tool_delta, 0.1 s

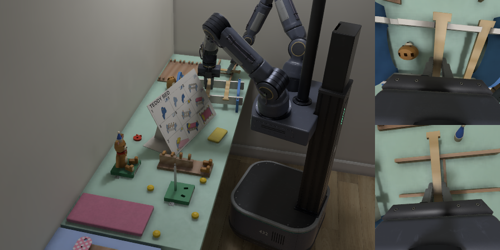R 235 1153 2219, -41 91 10, 25 0 97, 20. L 111 1120 1975, 1 100 7, 99 0 -15, 20. Base. Camera 1191, 0 57 82, 100 0 0

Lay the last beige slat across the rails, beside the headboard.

R500500500500500500480 L500500506500496500480 B500500500
